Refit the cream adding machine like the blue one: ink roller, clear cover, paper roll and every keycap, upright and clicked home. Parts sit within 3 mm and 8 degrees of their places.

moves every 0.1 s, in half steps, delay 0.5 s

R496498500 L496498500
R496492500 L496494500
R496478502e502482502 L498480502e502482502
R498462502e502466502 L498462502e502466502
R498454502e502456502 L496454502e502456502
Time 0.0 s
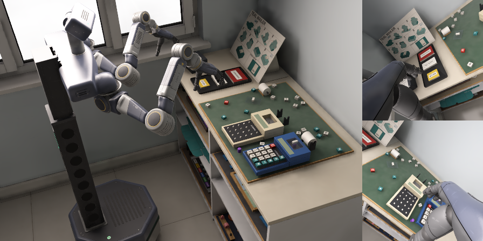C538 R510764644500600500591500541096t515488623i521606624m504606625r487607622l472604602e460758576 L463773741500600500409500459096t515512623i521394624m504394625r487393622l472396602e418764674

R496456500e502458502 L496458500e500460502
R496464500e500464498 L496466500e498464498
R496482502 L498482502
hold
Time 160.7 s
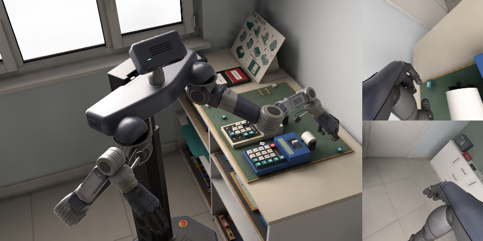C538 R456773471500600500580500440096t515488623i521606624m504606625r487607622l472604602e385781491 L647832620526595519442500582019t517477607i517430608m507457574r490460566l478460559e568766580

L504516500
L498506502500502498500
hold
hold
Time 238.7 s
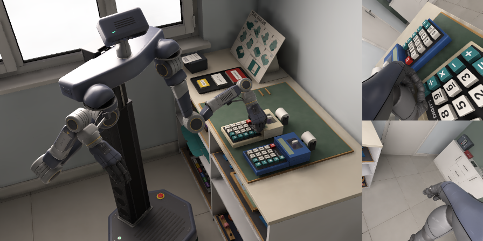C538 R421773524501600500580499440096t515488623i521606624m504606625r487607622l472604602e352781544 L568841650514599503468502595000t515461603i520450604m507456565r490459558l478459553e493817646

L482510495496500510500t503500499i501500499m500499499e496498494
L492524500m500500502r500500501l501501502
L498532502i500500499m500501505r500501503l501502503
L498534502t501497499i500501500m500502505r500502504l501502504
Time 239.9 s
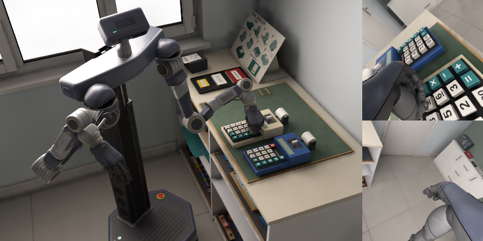C538 R421773524500600500580500440096t515488623i521606624m504606625r487607622l472604602e352781544 L562841648501600498467502595000t516460603i520449604m506456566r490458559l479460554e494817645

Lt504484491
Lt504487492i503511492m500499498r500499498l500499499
L500500502t503492495i502507495m500499497l500499498
L498500510t502497498i501502498r500499498
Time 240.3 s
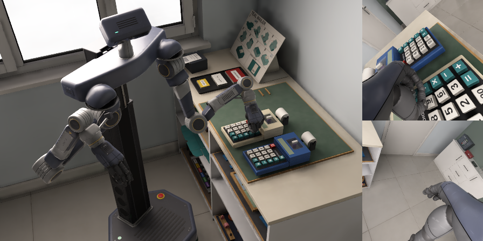C538 R423773524500600500580500440096t515488623i521606624m504606625r487607622l472604602e352781544 L561839650500600500467501595000t516459605i519449607m507455564r490457557l478459552e495817645

L497502516t502499499i501500499m500500501r500501500l501500500
L497508512t502499499m500501504r500501503l501501503
L498514506m500501505r500502504l501502504
L498526502t501499499m500501505r500501504
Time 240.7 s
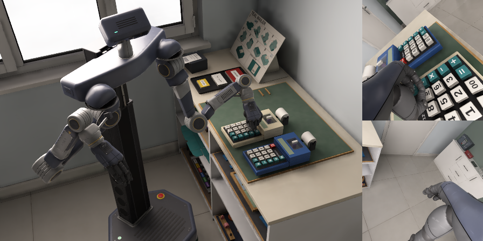C538 R422773524500600500580500440096t515488623i521606624m504606625r487607622l472604602e352781544 L560839653500600499467501595000t516459606i519450607m507455562r490457556l478458551e495817646

L498534502502500502500l501501502
L498536502t502493497i501506498m500501503r500501502l501500502
Lt503487494i502510496m499500500r500501500l501500500
L496518504t503485494i501512495m500500498r500499498l500499499
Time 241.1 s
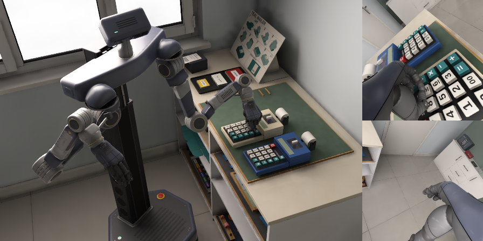C538 R422773524500600500580500440096t515488623i521606624m504606625r487607622l472604602e352781544 L560840655500600499467501595000t516460606i520449607m507455562r490457555l478458550e495817647

L496502506t503485494i500510496r500499497l500499498
L502494506502500500500i502512494m500500497l500499498
L501488512t504485492m500499498r500499498
L491488528t504485491i503513491m500499498
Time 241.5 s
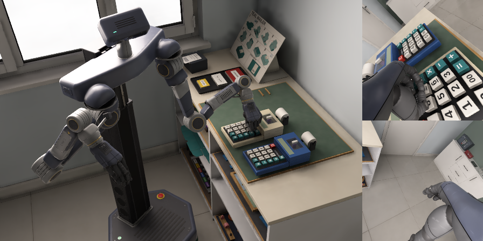C538 R421773524500600500580500440096t515488623i521606624m504606625r487607622l472604602e352781544 L560841654501600499467501594000t517460603i521450604m507456567r490458559l479460554e494817647

L484494541l500500499
L485504533
L493514516
L498526506t504487493i503511493m500500498r500499498l500499499
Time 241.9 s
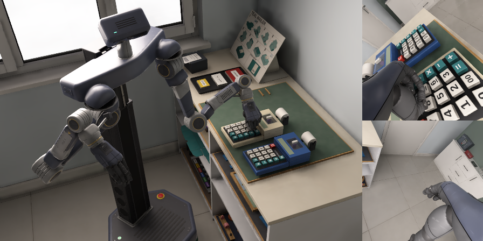C538 R422773524500600500580500440096t515488623i521606624m504606625r487607622l472604602e352781544 L560841655500600500468500595000t515459605i519450607m507456565r490458557l478459552e495818647

L500534502t503492496i501507496m500499497l500499498
L500538504m500499498
R504498504 L498536504t504486493i502512493m500500501r499500500l501500500
L494520504t503485493
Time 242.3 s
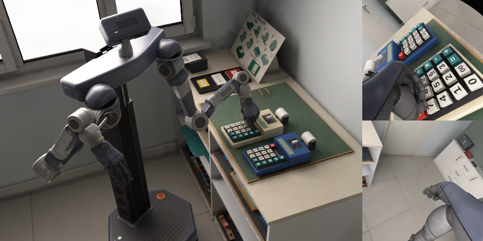C538 R422773524500600500580500440096t515488623i521606624m504606625r487607622l472604602e352781544 L558840661500600500468500595000t515459606i519450607m507455563r490457556l478459551e496818649

L494504504l500500501
L498494506i502513493r500500501
L501488512e501504516
L493488528i503513491e488514551
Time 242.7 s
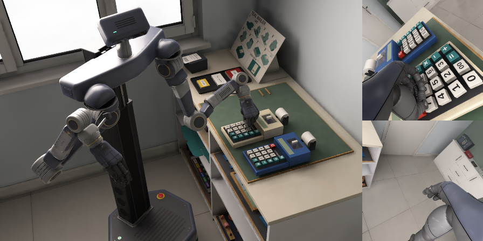C538 R421773524500600500580500440096t515488623i521606624m504606625r487607622l472604602e352781544 L558841661502600499467502595000t516459604i522450605m507454560r490456554l478458549e495818650

L484496541t505487492i503512492m500500501l501501501e479518567
L485506533r500501500e480512545
L493514514
L498526504i503511492r500501501
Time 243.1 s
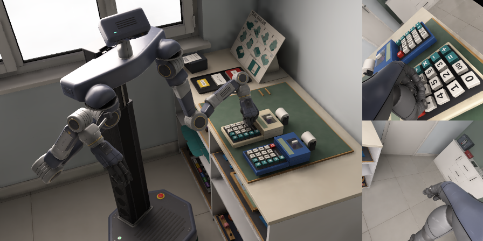C538 R422773524500600500580500440096t515488623i521606624m504606625r487607622l472604602e352781543 L557841662500600500468500595000t515458606i520450607m507455562r489456555l478458550e496818650

L500534502t504491494i502508494m500500498r500499498l500499499
L500538502t504489494i502509494
Lt505485492i503512492m500500499r500499499
L498520504m500500501
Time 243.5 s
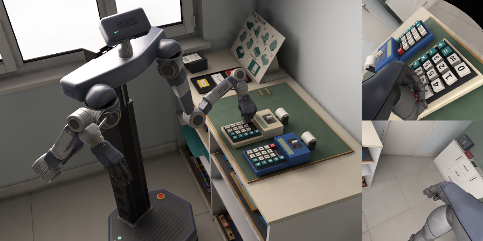C538 R422773524500600500580500440096t515488623i521606624m504606625r487607622l472604602e352781544 L555840668500600500468500595000t515459606i519450608m507455563r490457556l478458551e492821660

L498504502l501500501
L498494502t505484493
L490488498i503513492e494502506
L472488491t504488493i502511493m500500499r500500499l500500499e472508509
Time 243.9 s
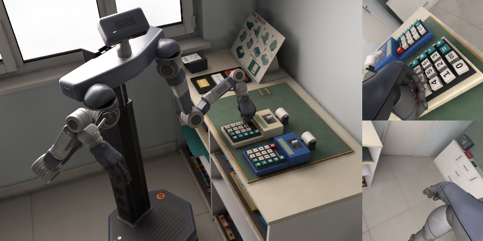C538 R421773524500600500580500440096t515488623i521606624m504606625r487607622l472604602e352781544 L555841668502600499468501595000t515460604i520450605m507455562r490456555l478458550e491821661

L459494488t504493495i502507495m500499497r500499498l500499498
L468504491t503498498i501502498
L486514497t503500499i501500499m500500501r500500501l500500501
L496528500m500502504r500502503l501502503
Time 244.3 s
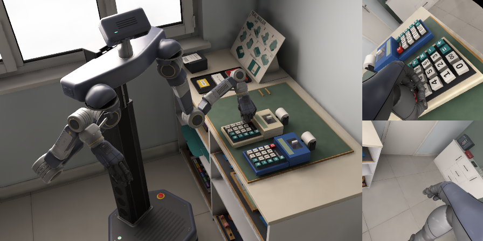C538 R422773524500600500580500440096t515488623i521606624m504606625r487607622l472604602e352781544 L555841668500600500468500595000t515459605i519450607m507455562r490456555l478458550e492821661

L498534502m500502506r500502504l501502504
L498536504t502493497i501505498m500501505r500502504l501502504
Lt503487494i502510495m500500502r500500502l501501502
L496518504t503485494i501512495m500500499r500500499l500500499
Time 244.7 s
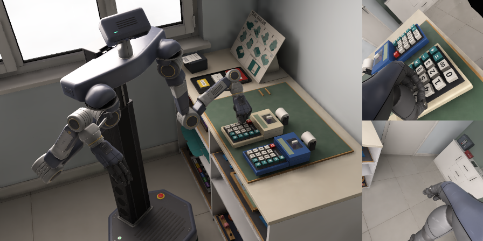C538 R422773524500600500580500440096t515488623i521606624m504606625r487607622l472604602e352781543 L549840666500600500468500595000t515459606i519450607m507454560r490456554l478457549e485823662

L496502504r500499498
L502494502i502512494m500499498r500499498
L506488494t504485492m500499498r500499498l500499499
L509488476t504485491i503513491
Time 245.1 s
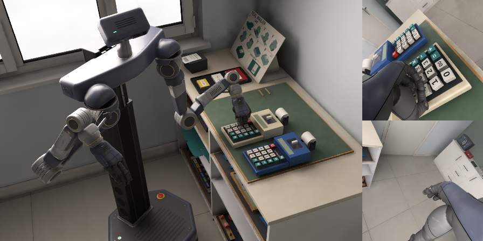C538 R421773524500600500580500440096t515488623i521606624m504606625r487607622l472604602e352781544 L549841666502600499467501595000t517460603i521450604m507456565r490458558l478459553e483823663

L510494464t504485491
L509504472
L503514488
L500526498t503490494i502509494m500499497r499499498l500499498
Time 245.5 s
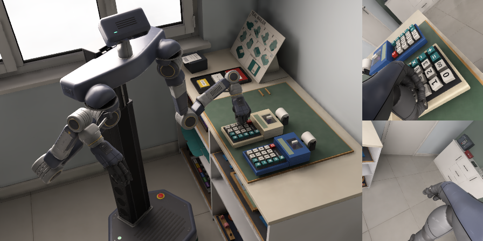C538 R422773524500600500580500440096t515488623i521606624m504606625r487607622l472604602e352781543 L548841666500600500468500595000t516459605i520450607m507456564r490457557l478459552e484823662

L498534502t503495497i501504497
L498538502t503494497i501505497
Lt503488495i502510495m500501502r500500501l501501501
L498520502t504485494i503512494
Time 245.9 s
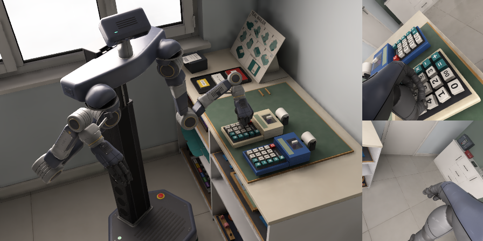C538 R422773524500600500580500440096t515488623i521606624m504606625r487607622l472604602e352781543 L550840660500600500468500595000t515459606i519450607m507455563r490457556l478458551e484823662

L498504502t504484494i502513494
L498492502t504484493
L498484502i503513492
L498486502t504486491
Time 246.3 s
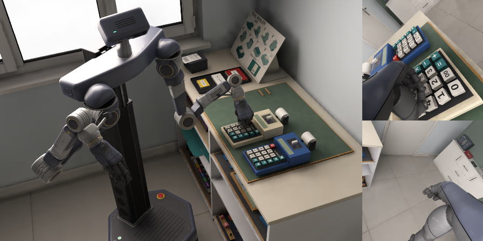C538 R421773524500600500580500440096t515488623i521606624m504606625r487607622l472604602e352781544 L551841659502600499467501595000t516460604i520450605m507454560r490456554l477457549e483823662

Lt504488492i502511492r500501500
Lm500500501r500501501l500500501
hold
Lt504487492
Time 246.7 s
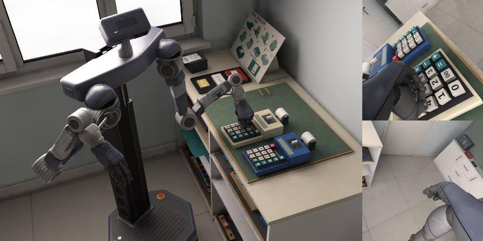C538 R422773524500600500580500440096t515488623i521606624m504606625r487607622l472604602e352781544 L551840659500600500468500595000t516459606i520450607m507455563r490456556l478458551e484824662

Lt504488492
Lt503492495i501507495m500499497r500499498l500499498
L504500490t502497497i501503497
L511502468t502500499i500500499m500500499
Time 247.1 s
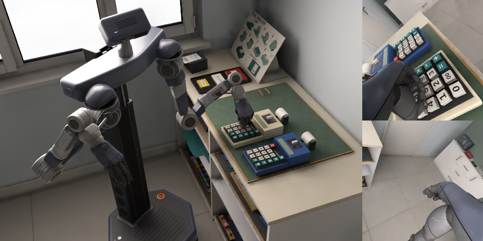C538 R422773524500600500580500440096t515488623i521606624m504606625r487607622l472604602e352781543 L551839659500600500468500595000t515459606i519450608m507455563r490457556l478458551e484823662

L512506461t501500499m500501503r500501502l501501502
L507510476m500502505r500501503l501502503
L502518492m500501505r500501504l501502504
L500530500i500500499r500501503
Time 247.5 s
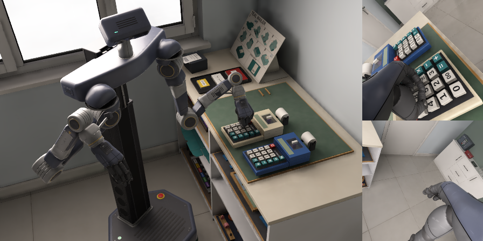C538 R422773524500600500580500440096t515488623i521606624m504606625r487607622l472604602e352781543 L551839659500600500468500595000t516459606i520450608m507455563r490457556l478458551e484823662

L498534504t501496498i500502499m500500502l501500502
L498536504t502489496i501507497
L498528504t503484493i502512495m500500499r500500499l500499499
L498512504m500500497r500499498l500499498
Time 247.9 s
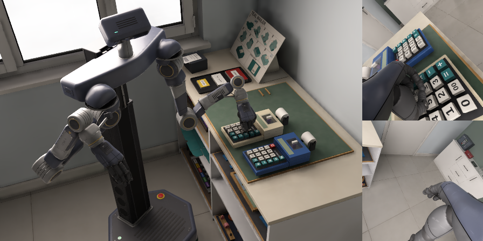C538 R422773524500600500580500440096t515488623i521606624m504606625r487607622l472604602e352781543 L553840653500600500468500595000t516460606i520449607m507455564r490457557l478459552e484823661

L500498502r500499497
L500490500t504485492i503513493m500500497l500499498
L503488488t504484491i503513491m500499498r500499498
L509490470
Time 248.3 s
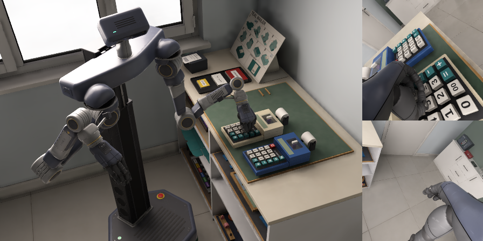C538 R421773524500600500580499440096t515488623i521606624m504606625r487607622l472604602e352781544 L553841652502600499468502595000t516461603i520449604m507456567r490458560l479460554e483823661

L511498466
L507508478
L504518492t504485490
L500530500t503490493i502509493m500499498r499499498l500499498
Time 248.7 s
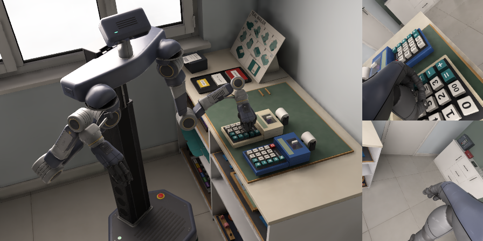C538 R422773524500600500580500440096t515488623i521606624m504606625r487607622l472604602e352781543 L553841652500600500468500595000t516459606i519449607m507456565r490457558l478459552e484823661

L498536504t503490494i502509494
L498538504t504485492i503512492m500500499r500500499l500500499
L498528504
L498512504t504484493m500501501l501501501
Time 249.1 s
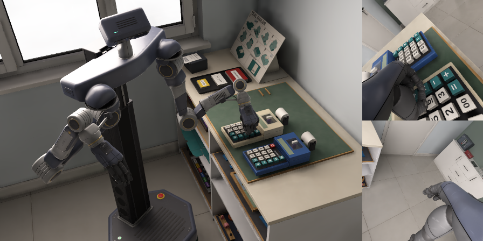C538 R422773524500600500580500440096t515488623i521606624m504606625r487607622l472604602e352781543 L555840646500600500468500595000t516459606i519449607m507455563r490457556l478458551e484823660

L498500504i503513493r500500501
L496490502
L484488497
L464490490i503514491
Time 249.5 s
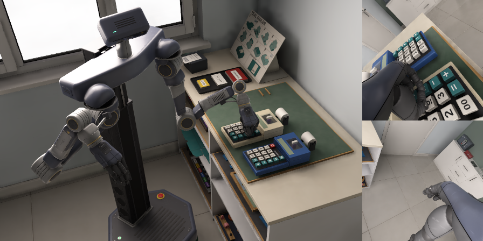C538 R421773524500600500580499440096t515488623i521606624m504606625r487607622l472604602e352781544 L555841645502600499468502595000t516460604i520450605m507454561r490456555l478457550e483823660

L460498490
L476506495
L492518500i503513491
L498532502t504486491i503512491m500500501
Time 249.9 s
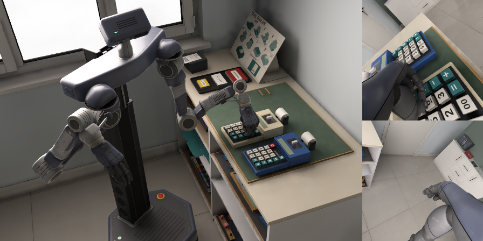C538 R422773524500600500580500440096t515488623i521606624m504606625r487607622l472604602e352781543 L555840646500600500468500595000t516459606i519449607m507455562r490457556l478458550e484823660

L498536504t503489493i502509493m500499499r499499498l500499499
L498540504t504485491i503512491r500500499
L500530504m499500500l501500500
L498512504t504484493i503513493r500500501l500501501
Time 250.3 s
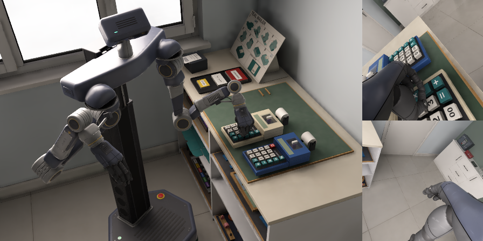C538 R422773524500600500580500440096t515488623i521606624m504606625r487607622l472604602e352781544 L549839643500600500468500595000t516459606i519450608m507455562r490457556l478458551e478824662

L498500504
L498490506
L495488518i503514491l501500500
L488490537t504487492i503512492m500500499r500500499
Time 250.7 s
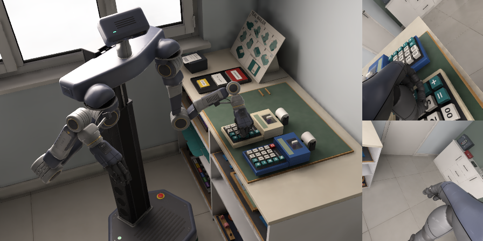C538 R421773524500600500580500440096t515488623i521606624m504606625r487607622l472604602e352781544 L549841643502600499468502595000t516460604i520449605m507454562r490456555l478457550e476824663

L486500539t503492495i502508495m500499498r500499498l500499498
L491508526t502497498i501503498m500499497
L497518512t502500499i501500499m501500500r499500500l500499500
L498530504m500501504r500501502l501501503
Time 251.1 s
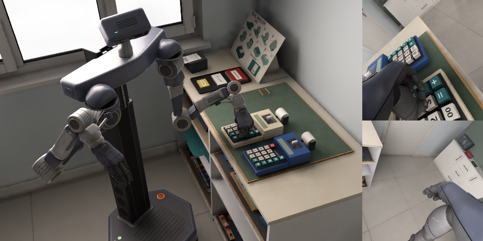C538 R422773524500600500580500440096t515488623i521606624m504606625r487607622l472604602e352781543 L548840644500600500468500595000t516458606i519449607m506455562r490456556l477458551e477824662

L498536502t502497498i501503499m500502506r500502504l501502504
L496536502t502491496i501508497m500501505r500502504
L494528504t503485493i502512494m500500502r500501501
L494512504m500499499l501500499
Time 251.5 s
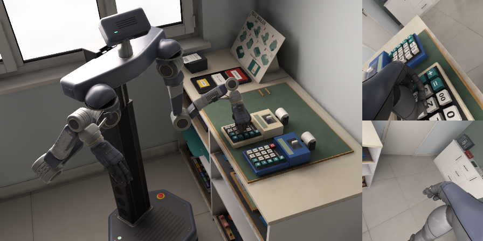C538 R422773524500600500580500440096t515488623i521606624m504606625r487607622l472604602e352781543 L546840650500600500468500595000t516459606i519449607m506454560r490456554l477457549e476824663

L498498504m500499498r500499498
L498490506i503513493m500500498r500499498l500499498
L493486518t504485492i503514492
L486490537m500500499
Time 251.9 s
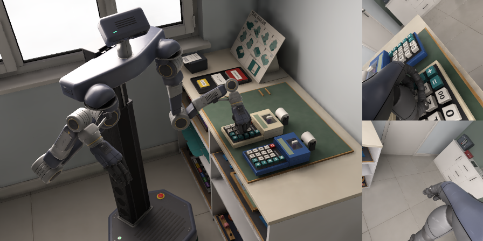C538 R422773524500600500580500440096t515488623i521606624m504606625r487607622l472604602e352781544 L547841650502600499467502594000t517460603i521449604m506456565r490458557l478459552e475824663

L486500539
L491508524
L496518510t504487492i503512492m500499498r500499499l500499499
L500530504t503492495i502507495m500499497r500499498l500499498
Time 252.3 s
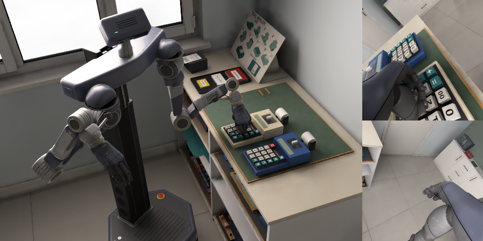C538 R422773524500600500580500440096t515488623i521606624m504606625r487607622l472604602e352781543 L546841650500600500468500595000t516459605i519449606m506455564r490458557l479459552e476825663

L500536504
L500538504t503486493i502511493m500500501r499500500l501500500
L498530504t504485492i503513493r500500501l501501501
L498512504t503484493
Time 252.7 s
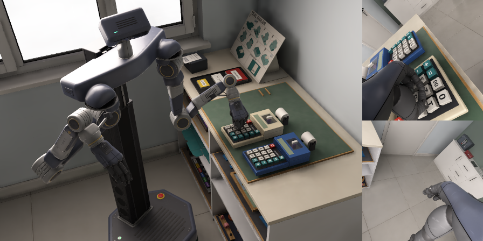C538 R422773524500600500580500440096t515488623i521606624m504606625r487607622l472604602e352781543 L544840656500600500468500595000t516459606i519449607m506455563r490457556l478458551e476825664

L498498504
L500488504l500500501
L500484504i503514491
L498488502m500501500
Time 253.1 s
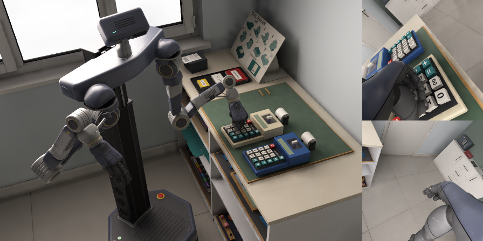C538 R421773524500600500580500440096t515488623i521606624m504606625r487607622l472604602e352781544 L544841657502600499468502595000t516460604i520449605m507454561r490456555l478457549e475824664

hold
Lt504485490
Lt504487492i503512492m500499499r500500499l500500499
L495502514t503492495i502507495m500499498r499499498l500499498
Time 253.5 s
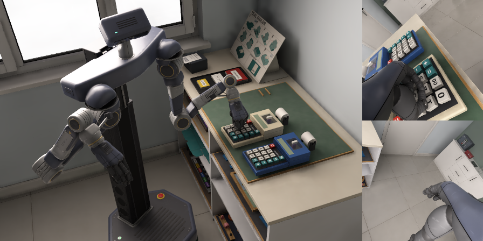C538 R422773524500600500580500440096t515488623i521606624m504606625r487607622l472604602e352781543 L544841657500600500468500595000t516459606i519449607m507454562r490456556l478458550e476825663

L487504535t502497498i501503498m500499497
L486506539t502500499i501500499m500500501r499500500l501500500
L489510526m500501504r500501502l501501503
L495518512t501499499m500502506r500502504l501502504
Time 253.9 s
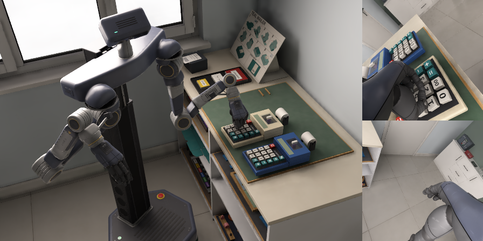C538 R422773524500600500580500440096t515488623i521606624m504606625r487607622l472604602e352781543 L544839657500600500468500595000t516459606i519449607m507455562r490456556l478458551e477824663

L500530504m500501505r501502504
L500536502t501496498i500503499m500501504r500501503l501501503
L500538504t502490496i501508497m500500502
L498528504t503485493i502512495m500500499r500500499l501500500
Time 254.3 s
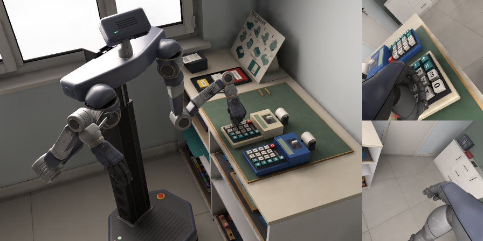C538 R422773524500600500580500440096t515488623i521606624m504606625r487607622l472604602e352781543 L542839662500600500468500595000t517459606i520449607m507454560r489456554l477457549e476825664

L500512506m500500497r500499498l500499498
L500498504t503485494i503513495r500499497
L498490502t503485493m500499497l500499498
L486488499t503484492i503514492
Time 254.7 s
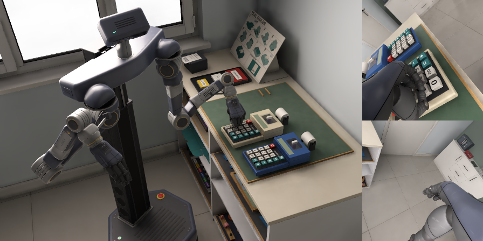C538 R421773524500600500580500440096t515488623i521606624m504606625r487607622l472604602e352781544 L542841663502600500468501595000t517460604i520449604m507456567r490458559l478459553e475824664

L466490489t503484491r500500499
L459498488
L474506493
L490518498t503485490
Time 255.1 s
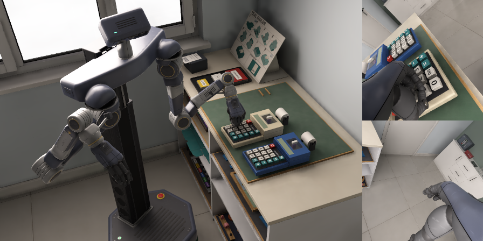C538 R422773524500600500580500440096t515488623i521606624m504606625r487607622l472604602e352781543 L541841663500600500468500595000t517459605i519449607m507456565r490457557l478459552e476825664

L500532502t503488492i503511492m500500499r500499499l500499499
L500538504t503487492i503512492m500499498r500499498
L498540504t503484491i503513491m500500499r500499499
L498530504t503484492i503513493
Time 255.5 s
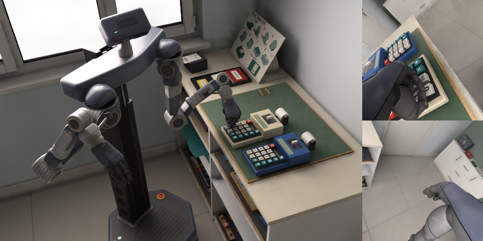C538 R422773524500600500580500440096t515488623i521606624m504606625r487607622l472604602e352781543 L535840661500600500468500595000t516459606i519449608m507455563r490457556l478458551e469825665

L498514504
L500500502l500501500
L500492500i503514492
L503488488m500500501
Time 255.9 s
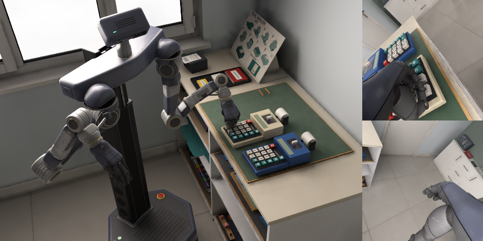C538 R421773524500600500580500440096t515488623i521606624m504606625r487607622l472604602e352781544 L535841661502600499468501595000t517460604i520449605m507454562r490457555l478457550e466825666

L511490468
L512500463
L507508478
L502518494l501500501
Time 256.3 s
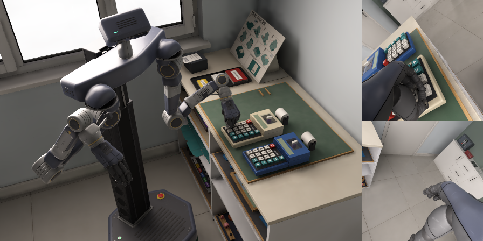C538 R422773524500600500580500440096t515488623i521606624m504606625r487607622l472604602e352781543 L535841661500600500468500595000t517459606i519449607m507455562r490456555l478458550e467825666

L500530500
L500538502m500500499l501499500
L500540504
L500532504
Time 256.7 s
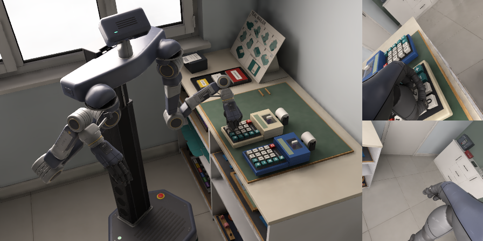C538 R422773524500600500580500440096t515488623i521606624m504606625r487607622l472604602e352781543 L537840655500600500468500595000t517459606i519449607m507455563r490456555l477458550e468825666

L500514504
L500502504m500500501l500501500
L500492500
L503488488
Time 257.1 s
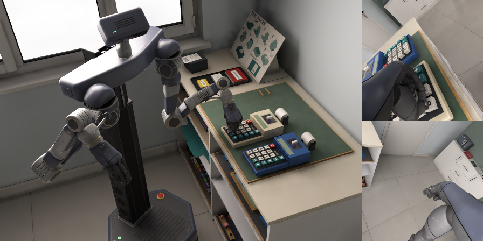C538 R421773524500600500580499440096t515488623i521606624m504606625r487607622l472604602e352781544 L537841654502600499468502595000t517460605i520450606m507455562r490456555l478458551e466825667

L511490468
L513500465
L507508478
L502518492
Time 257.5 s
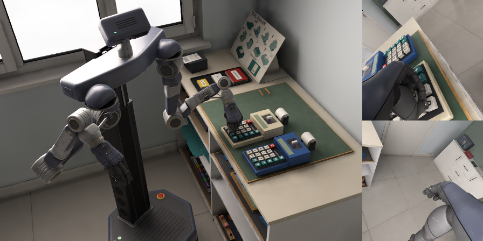C538 R422773524500600500580500440096t515488623i521606624m504606625r487607622l472604602e352781543 L537841654500600500468500595000t517459606i519450607m507455562r490456555l478458550e467825666

L500530500
L500536504
L500540504
L498532504
